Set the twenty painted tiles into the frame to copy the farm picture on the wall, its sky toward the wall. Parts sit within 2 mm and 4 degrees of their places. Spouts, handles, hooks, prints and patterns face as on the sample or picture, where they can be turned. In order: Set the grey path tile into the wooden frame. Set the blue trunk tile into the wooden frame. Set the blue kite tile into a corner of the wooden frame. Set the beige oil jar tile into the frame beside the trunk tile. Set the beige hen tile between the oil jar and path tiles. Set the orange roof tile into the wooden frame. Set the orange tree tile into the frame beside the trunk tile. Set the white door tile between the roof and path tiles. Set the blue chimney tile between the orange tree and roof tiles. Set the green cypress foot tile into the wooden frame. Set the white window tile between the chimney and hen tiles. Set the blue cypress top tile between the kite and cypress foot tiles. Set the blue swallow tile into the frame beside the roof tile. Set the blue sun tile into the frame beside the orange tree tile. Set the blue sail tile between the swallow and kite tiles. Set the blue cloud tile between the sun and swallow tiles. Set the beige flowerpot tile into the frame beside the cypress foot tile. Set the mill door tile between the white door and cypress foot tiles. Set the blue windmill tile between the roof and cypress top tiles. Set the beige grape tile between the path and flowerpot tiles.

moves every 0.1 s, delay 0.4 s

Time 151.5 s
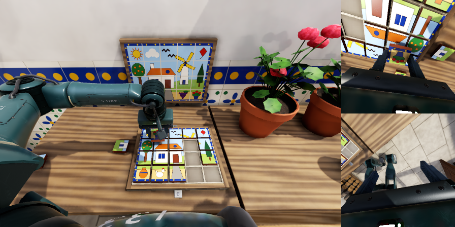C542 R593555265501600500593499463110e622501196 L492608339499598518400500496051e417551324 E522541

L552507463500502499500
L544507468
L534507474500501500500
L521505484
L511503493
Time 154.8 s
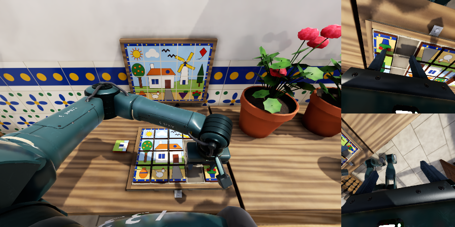C542 R593555265501600500593500463110e622502196 L523613312500599514400500501061e452558329 E522541

L434502523496501501500
L434503524497501501500
L435505523497501501500
L438506522496501501500
L447506519497501500500
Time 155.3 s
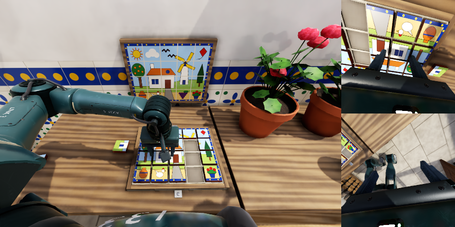C542 R593555265501600500593500463110e622502196 L490612323501600508400501503061e415552322 E522541

L459505515498501500500
L474504509
L487502505499500501500
hold
L499500500
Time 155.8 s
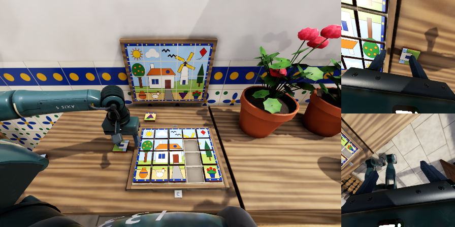C542 R593555265501600500593500463110e622502196 L458614335501600501400501504061e390546304 E522541

hold
hold
L501503500
L502507499
L502510499
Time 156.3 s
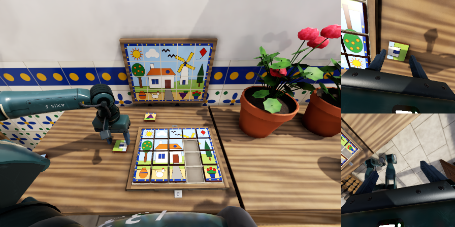C542 R593555265501600500593500463110e622502196 L451615337500600500400500505061e387545300 E522541

L501511499
L500510500
L500508500
hold
hold
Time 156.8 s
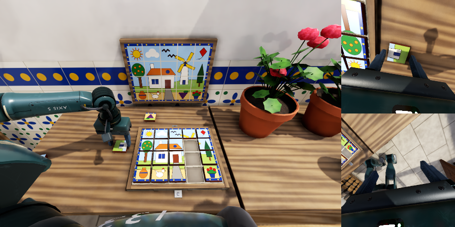C542 R593555265501600500593500463110e622502196 L452618337500600500400500505061e388546301 E522541

L500500500
L500500500501499500483
L500501500
L500501500500500500500
hold
hold
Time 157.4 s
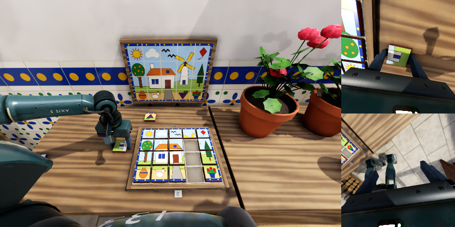C542 R593555265501600500593500463110e622502196 L452621337500600500400500505061e388546301 E522541

L500501500500500500492
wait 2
L500498500
L500494500
L503488500500498500500
L508484498500495500500
L519481496500488500500
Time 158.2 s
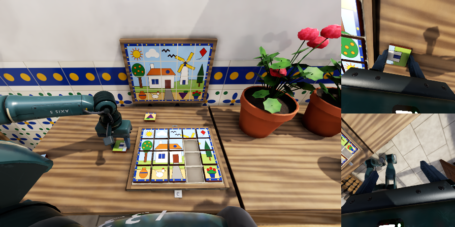C542 R593555265501600500593500463110e622502196 L452621337500600501400500504051e388546301 E522541

L532481493500480500500
L546483490500470500500e525504528
L556487488500463500500e538506536
L562492487500459499500
L564497486500457499500
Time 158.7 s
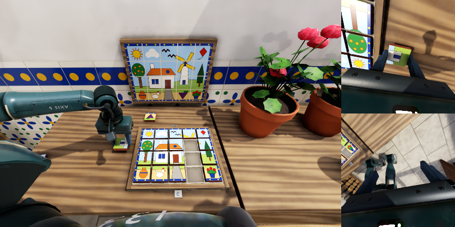C542 R593555265501600500593500463110e622502196 L455615336500600500400500496051e389546302 E522541

L564501486500456499500
L564503486500456499500
L564505486501457499500
L560505487501459499500
L551506489500465499500
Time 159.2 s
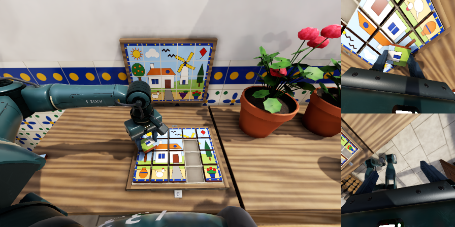C542 R593555265501600500593499463110e622501196 L483609330500600500422500437051e409550319 E522541

L540505491500473499500
L525504494500483499500
L512502497500491500500
L504501499
L501501500500499500500
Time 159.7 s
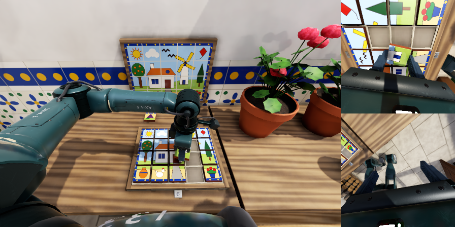C542 R593555265501600500593499463110e622501196 L514611323500600500484500401051e439558329 E522541

hold
hold
L500502500
L500505500
L500508500
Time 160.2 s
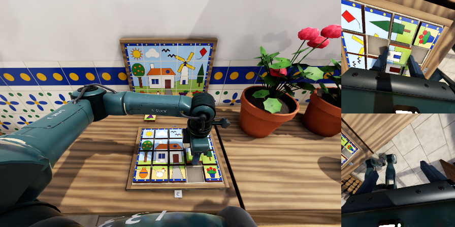C542 R593555265501600500593500463110e622501196 L522613321500600500501500400051e447560329 E522541

L500509501
L500508501
L500506500
L500504500
L500502500500499500510
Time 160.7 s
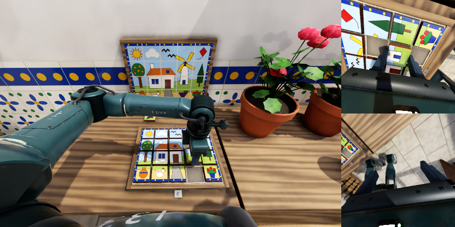C542 R593555265501600500593500463110e622502196 L521615321500600500501500400051e446561328 E522541

L500501500
hold
hold
hold
L500498500
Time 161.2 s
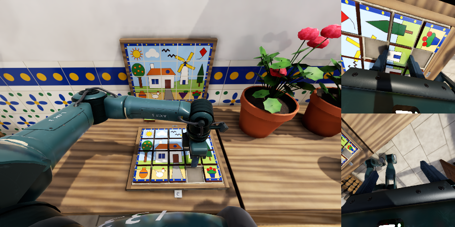C542 R593555265501600500593500463110e622502196 L521617322500600500501500400054e446562328 E522541

L499496500
L497493500
L492492500
L481490500
L467489500500499500500
L452490499500497499500e451489494
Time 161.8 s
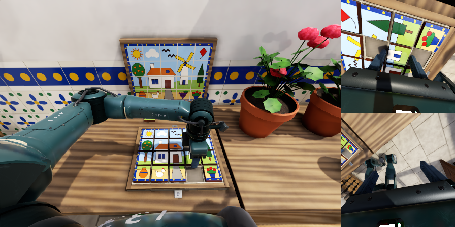C542 R593555265501600500593500463110e622502196 L521617322500600500501500400061e446562328 E522541

L441492499500497500500
L435495499500497500500
L433498499500497500500
L433500498499497501500
L433500498499497501500
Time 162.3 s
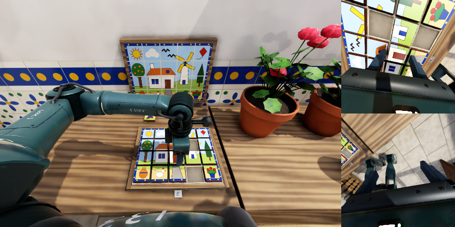C542 R593555265501600500593500463110e622502196 L505611321501600501504500400061e433558327 E522541

L433500499500497501500
L432501499500497501500
L432501499500496500500
L432500499500496500500
L432499498500497501500
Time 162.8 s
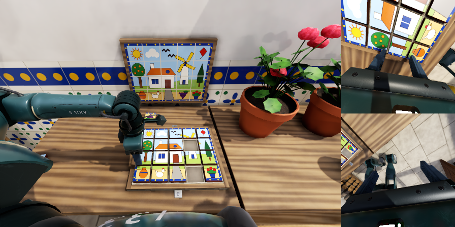C542 R593555265501600500593500463110e622502196 L471610321501600500509500400061e399551312 E522541

L432500498500497501500
L433501499500497500500e486478445
L433501499500497500500
L433502499499497500500
L432504498499497501500
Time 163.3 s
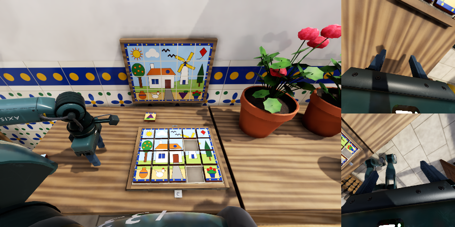C542 R593555265501600500593500463110e622502196 L436611320500600501515501401061e377537282 E522541

L434505498500497501500
L437506499500497501500e500495481
L446506499500497500500
L458506499500498500500
L474505499
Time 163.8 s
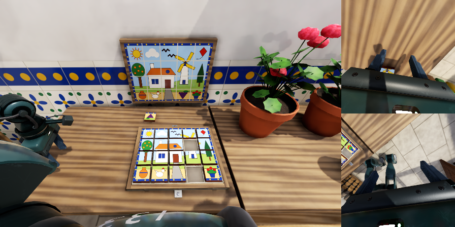C542 R593555265501600500593500463110e622501196 L401612320501600500521500402061e373526258 E522541

L488503500
L496502500
hold
L500500500
hold
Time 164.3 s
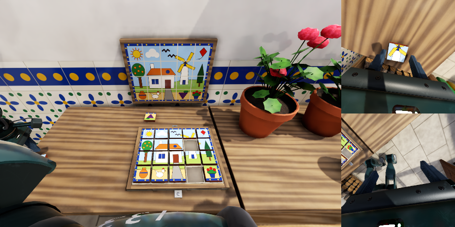C542 R593555265501600500593500463110e622502196 L379615319501600500524500403061e373525253 E522541

hold
L501502501
L501505501500499501500
L500508501
L500509500
L500508500
L500507501
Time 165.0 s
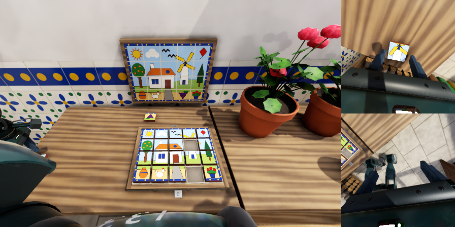C542 R593555265501600500593500463110e622502196 L379615320500600500524500403061e373525253 E522541

hold
L500501500
hold
L500500500500500500483
hold
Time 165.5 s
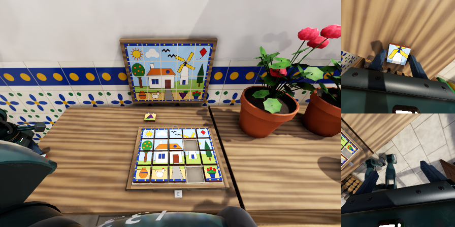C542 R593555265501600500593500463110e622502196 L379620320500600500525500403061e373526255 E522541

L500501500
hold
hold
L500501500500500500492
hold
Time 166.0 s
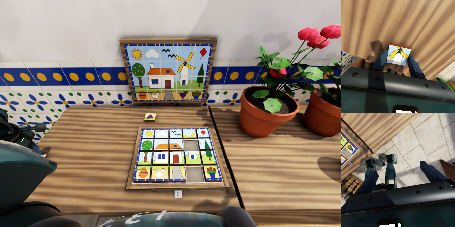C542 R593555265501600500593500463110e622502196 L379620320500600500525500403051e373526255 E522541

hold
L500497500
L500494500
L503488500500499500500
L508483501500498500500e500500493
L520480503500495500500
L532480504500491500500
L548482506500487500500
L559486507500484499500
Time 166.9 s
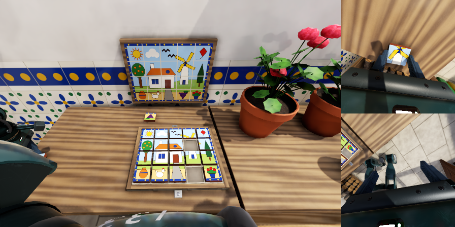C542 R593555265501600500593500463110e622502196 L379617320500600500525500403051e373525254 E522541

L565491508500483499500
L567496509500482500500e500517535
L567499509500482500500e502522541
L567500509501482499500
L567500508501481499500
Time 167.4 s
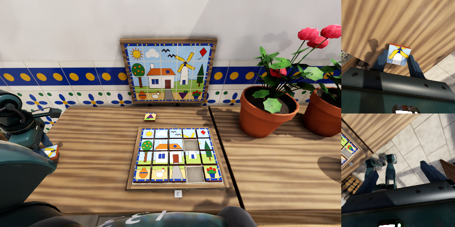C542 R593555265501600500593500463110e622502196 L398608322499600500542500409051e373526257 E522541

L567500508500481500500
L567500508500482500500
L567501509500482499500
L567500509500481499500
L567500508500481499500
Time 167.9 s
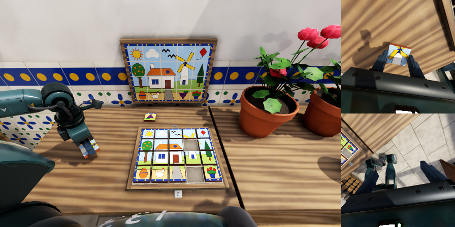C542 R593555265501600500593499463110e622502196 L433607326500600501568501427051e376536279 E522541

L568500508501482500500
L568501508501482500500e557517542
L568502508500482499500e562513536
L567504508500482499500e562511529
L566506507500482499500
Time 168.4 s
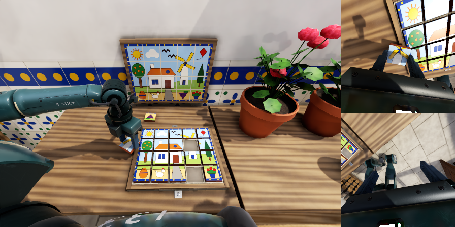C542 R593555265501600500593499463110e622502196 L467607330500600500588500453051e396550309 E522541

L563507507501483500500
L554507507501485500500
L541507505500489499500
L525506503500493499500
L513504502
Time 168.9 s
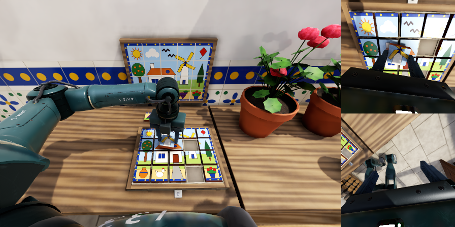C542 R593555265501600500593499463110e622501196 L502609334499600500599500483051e428557326 E522541

hold
hold
L500500500500499500500
L500500500
hold
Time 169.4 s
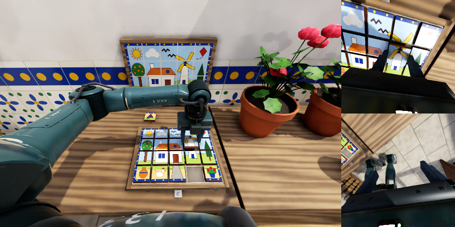C542 R593555265501600500593499463110e622501196 L521612337499600500600501500051e446560329 E522541

hold
L499502499
L499504499500500499500
L500507499
L500508499
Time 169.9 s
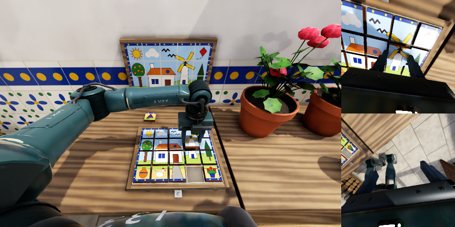C542 R593555265501600500593500463110e622501196 L521612337499600500600501501051e447560329 E522541

L500507500
L500505500
L500503500
L500502500500500500510
hold
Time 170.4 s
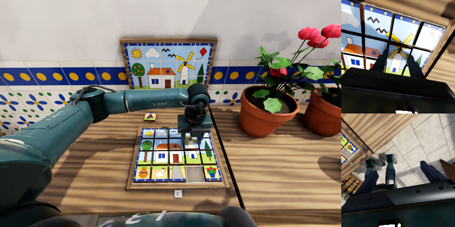C542 R593555265501600500593500463110e622501196 L521615336500600500600500501051e446561328 E522541

hold
hold
hold
L500500500
L499499500
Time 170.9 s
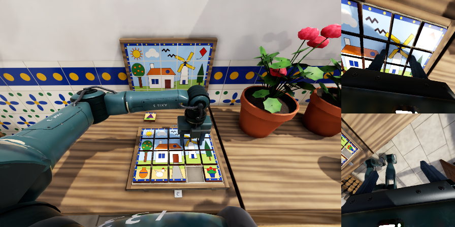C542 R593555265501600500593500463110e622501196 L521616336500600500600500501061e446562328 E522541

L498496501500499500500
L496494504500496500500
L489493512500488500500
L480493520500480500500
L470494529500472500500
L463495535500466500500
L459498539500462500500
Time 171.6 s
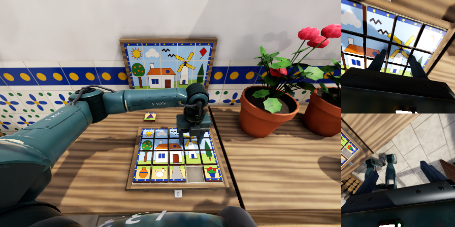C542 R593555265501600500593500463110e622501196 L520614337500600500600500505061e445561328 E522541

L459499540500461500500
L459501540500460500500
L459503540501460500500
L459504540501461500500
L461505538500463500500
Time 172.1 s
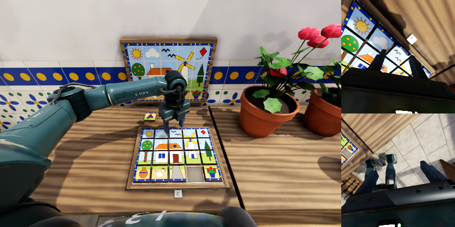C542 R593555265501600500593500463110e622501196 L503612354500600500581500558061e434559327 E522541

L467505532500469500500
L474505525500476500500
L484503516501485500500
L492502508501492500500
hold
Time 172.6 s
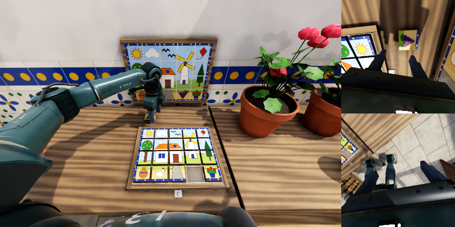C542 R593555265501600500593500463110e622501196 L482613375500600500525500597061e426559325 E522541

hold
L500500500
hold
L500501500
L501503500499500501500
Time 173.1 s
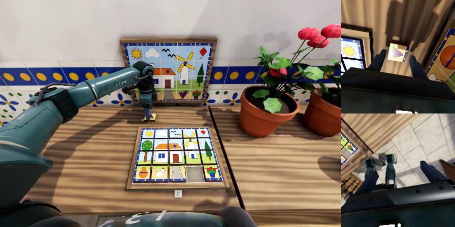C542 R593555265501600500593500463110e622501196 L476615380501600501506499600061e425559325 E522541

L502505500
L502508500
L501510500500499500500
L501509500
L501507500
L500504500
hold
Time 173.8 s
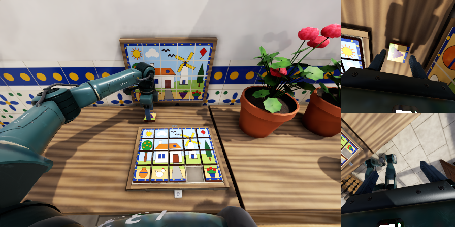C542 R593555265501600500593500463110e622501196 L477617380500600500506500600061e426559325 E522541

hold
L500500500500500500483
hold
L500501500
hold
hold
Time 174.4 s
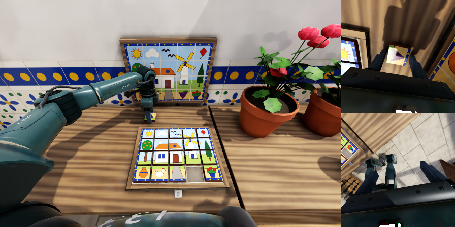C542 R593555265501600500593500463110e622501196 L477620380500600500505500600061e427561325 E522541

L500501500500500500492
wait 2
L500498500
L500494499
L501488499500502500500
L503483497500505500500
L507480491500512500500
